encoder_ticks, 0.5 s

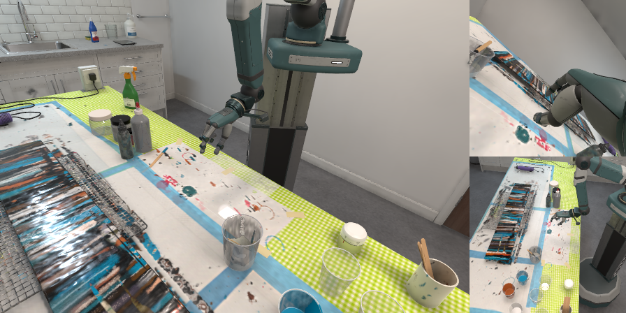R joints 45 63 133 -79 0, 389 -303 166, 31 -31 -90, 64 -63 44, 29, tips 15 16 124, 15 77 125, 6 44 74. Torso joints 913. Camera 1047 -266 561, -84 5 -53, 2 100 6
2555,2770,3562,1144,2047,29,15,16,124,15,77,125,6,44,74,913

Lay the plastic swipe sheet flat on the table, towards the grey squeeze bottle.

done
